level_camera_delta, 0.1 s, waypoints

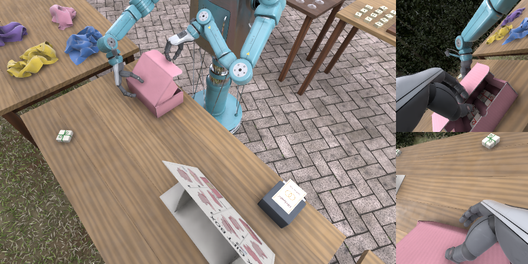R -252 796 766, 86 48 -20, -51 70 -51, 62, tips 15 8 125, 21 85 125, 4 86 125. L -91 706 884, -27 95 -14, 84 31 44, 13, tips 15 -33 124, 21 -61 125, 4 -61 125. Base. Camera 1669, 4 83 55, 100 -4 0

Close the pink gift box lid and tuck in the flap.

R499500500499501501499t499500500i500500500m500500500 L500500500501500500501t501500500i500500500m501500500 B501500500
